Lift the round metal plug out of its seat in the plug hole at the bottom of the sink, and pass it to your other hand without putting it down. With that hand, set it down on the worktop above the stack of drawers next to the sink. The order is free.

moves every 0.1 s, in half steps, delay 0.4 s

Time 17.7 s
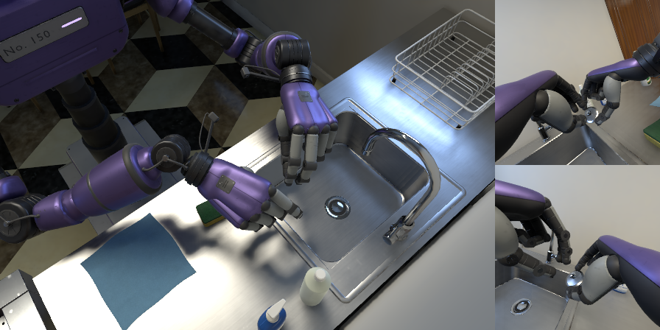C559 R517733359562579503559456433038t526538718i526624719m511579609r482575598l461573589e338732355 L523720380491577437471558576021t526442718i542394720m511394719r483428606l462431598e494761540

R418516435530498515500e450490463 L497498528r500500504l501500503
R419530436528498516500e452496469 L497500512r500500503
R432544446527498515500e461504480 Lr500501503
R447558458523500513500
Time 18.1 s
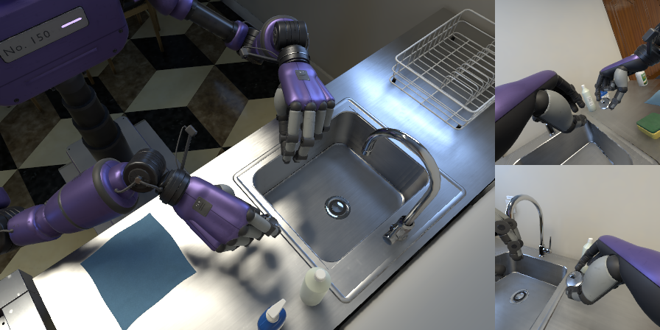C559 R501733347557581515561471427038t526538718i526624719m511579609r482575598l461573589e327731345 L521717394491577437471558576021t526442718i542394720m511394719r483428610l462431602e495761552

R463562473516500510500
R476556486509500508500
R487548493504500505500 L498498504
R494536499
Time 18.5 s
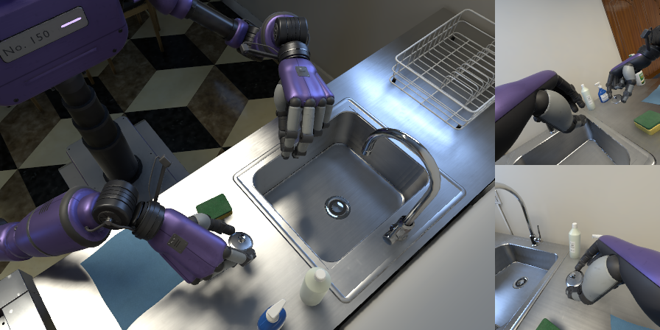C559 R484743335548581534564494423038t526538718i526624719m511579609r482575598l461573589e312733337 L521717396490578438471557577021t526442718i542394720m511394719r483429615l463431604e495760555

R497524502
R498514504
R498508501
R498506501
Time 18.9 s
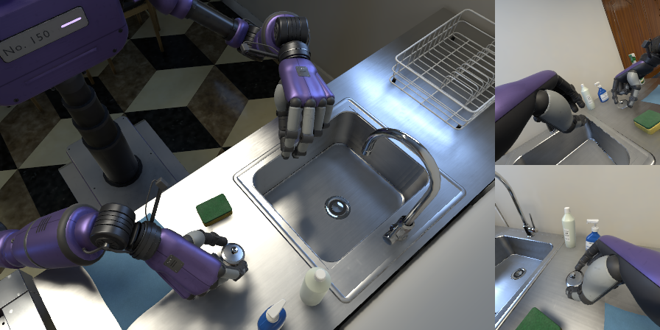C559 R481754333546580538564500423038t526538718i526624719m511579609r482575598l461573589e309738338 L521717397490578438471557577021t526442718i542394720m511394719r483429615l463431604e495760555

R498504501
hold
hold
hold
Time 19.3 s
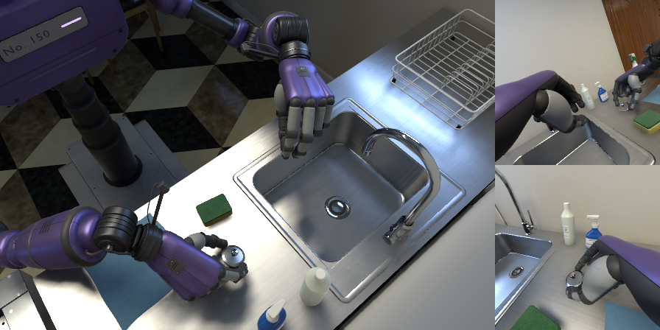C559 R481757332546581538564500423038t526538718i526624719m511579609r482575598l461573589e308739339 L521717397490578438471557577021t526442718i542394720m511394719r483429615l463431604e495760555

hold
Rt501510498i501490498 Lt500505500i500495500m500495500
Rt500503500i500497500 Lt500513500i500487500m500486500
Rt500499500i500501500l500500501 Lt500516500i500484500m500484500
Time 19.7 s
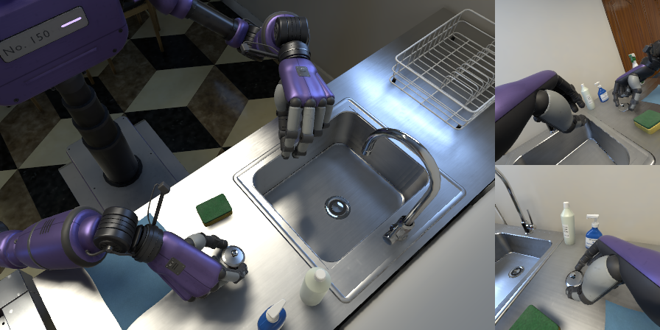C559 R481757332545581538564500423038t526538718i526624719m511579609r482575598l461573589e308739339 L521717397490578438471557577021t526442718i542394720m511394719r483429615l463431604e495760555

Rt500498500i500502500l500500501
Rt499497500i500503500l501500500
Rt499495500i500504500m500500501r500499501l501500500
R498498504t499487500i500512500m500498509r500500505l501499503
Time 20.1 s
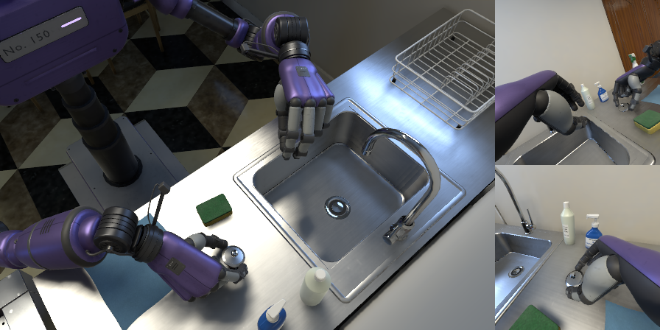C559 R481757332545581538564500423039t526537718i526625720m511579609r482575598l461573589e308739339 L521717397490578438471557577039t526451718i542385720m511385719r483429615l463431604e495760555

Rt500481500i500514500m500499510r500498506l502495506
Rt500482500m500500510r501495508l501497506
Rm500499510r501497510l501496506
Rt500495499m500499509r500500507l501499509
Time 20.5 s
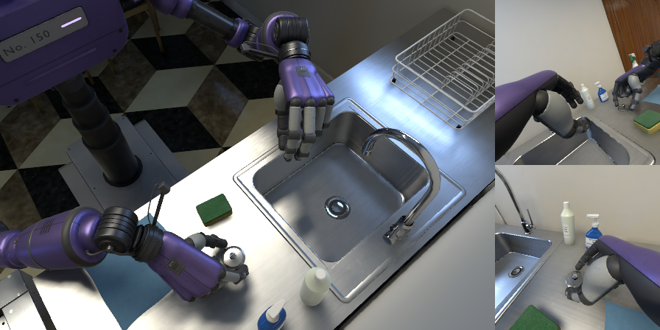C559 R481757333545581538564500423048t526531718i526632720m511578612r482574600l461573590e308739339 L521717397490578438471557577055t526459718i542377720m511377719r483429615l463431604e495760555

Rt500499500m500499506r499501506
R498494501t500504500m500499503r499500504
R492476499t500507501
R480452498m500500501e503476488
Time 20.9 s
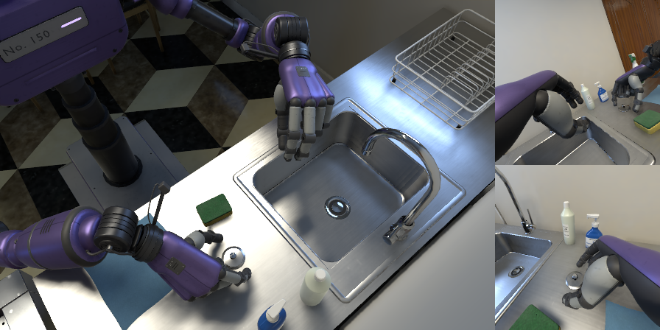C559 R481757333545581538564500423069t526514718i526642720m511577625r483570610l462568598e308739339 L521717397490578438471557577055t526459718i542377720m511377719r483429615l463431604e495760555

R464430503t500504500e494468479
R451420508
R440420517
R436426522
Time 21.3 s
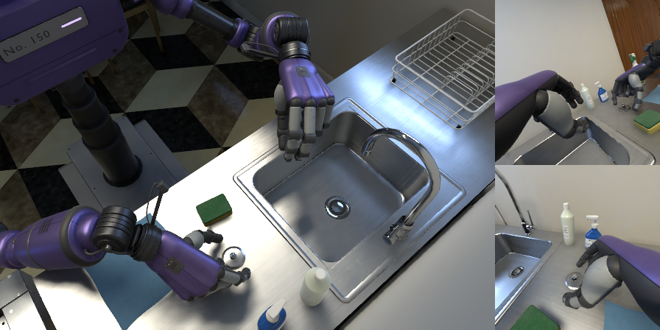C559 R479753332546581537564499423063t526520718i526642720m511576630r482571615l462568604e307738337 L521717397490578438471557577055t526459718i542377720m511377719r483429615l463431604e495760555

R440440524
R447454524
R459466522
R468474518
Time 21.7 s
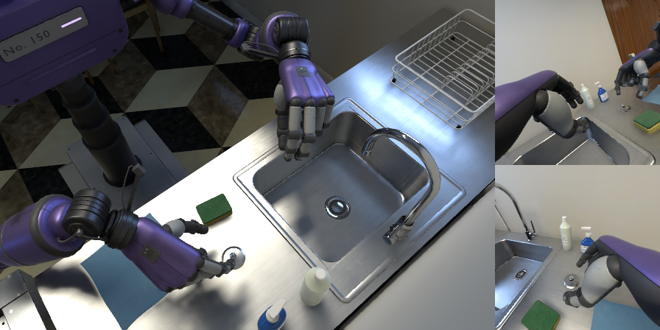C559 R469738334547580536563498422062t527521718i526642720m511576630r482571615l462568604e302734333 L521717397490578438471557577055t526459718i542377720m511377719r483429615l463431604e495760555

R482486509
hold
hold
R500498503
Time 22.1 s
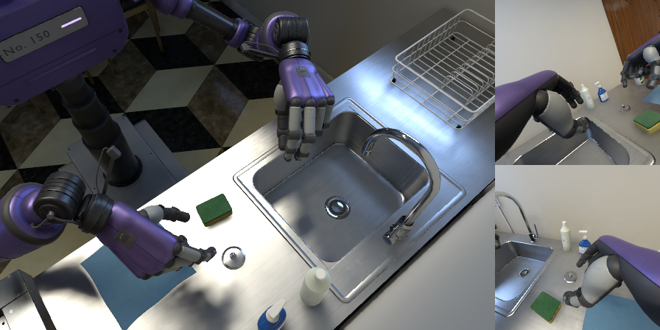C559 R458728339547580536563498422062t527521718i526642720m511576630r482571615l462568604e295732329 L521717397490578438471557577055t526459718i542377720m511377719r483429615l463431604e495760555

hold
hold
hold
hold
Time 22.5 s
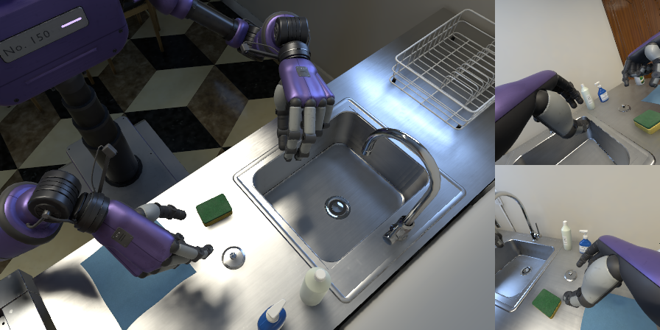C559 R457728339546581537564500423062t527521718i526642720m511576630r482571615l462568604e295731329 L521717397490578438471557577055t526459718i542377720m511377719r483429615l463431604e495760555

hold
hold
hold
hold
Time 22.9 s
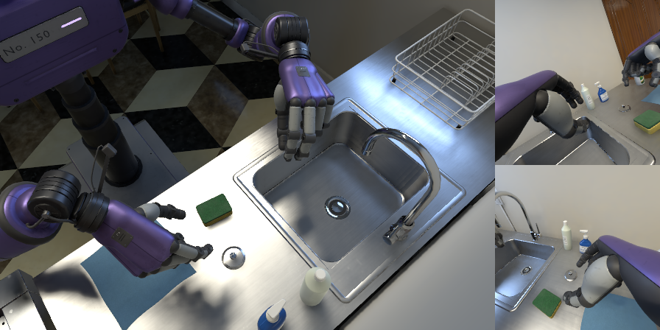C559 R457728339545581537564500423062t527521718i526642720m511576630r482571615l462568604e295731329 L521717397490578438471557577055t526459718i542377720m511377719r483429615l463431604e495760555

hold
hold
hold
hold
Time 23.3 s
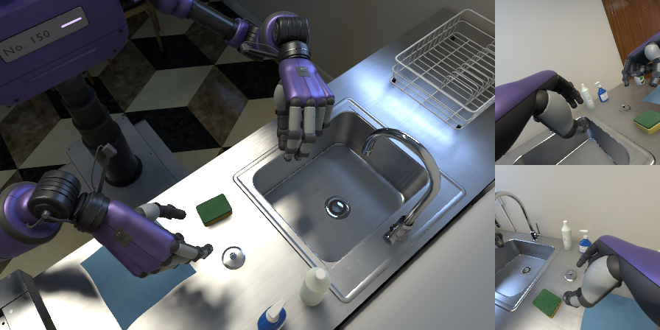C559 R457728339545581538564500423062t527521718i526642720m511576630r482571615l462568604e295731329 L521717397490578438471557577055t526459718i542377720m511377719r483429615l463431604e495760555

hold
hold
hold
hold
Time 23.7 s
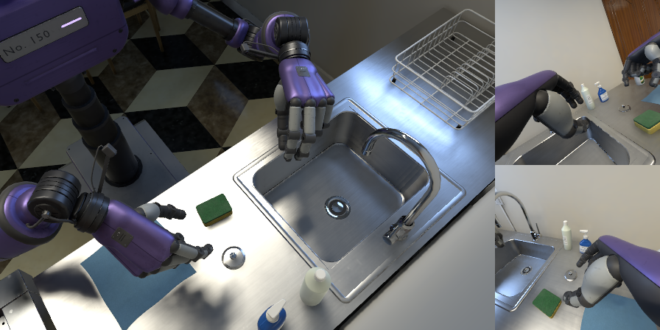C559 R457728339545581538564500423062t527521718i526642720m511576630r482571615l462568604e295731329 L521717397490578438471557577055t526459718i542377720m511377719r483429615l463431604e495760555

hold
hold
hold
hold
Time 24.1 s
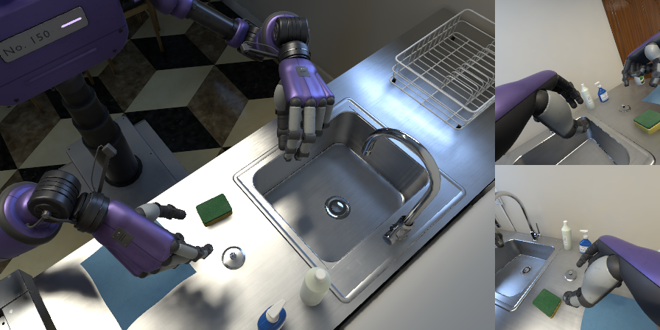C559 R457728339545581538564500423062t527521718i526642720m511576630r482571615l462568604e295731329 L521717397490578438471557577055t526459718i542377720m511377719r483429615l463431604e495760555

done
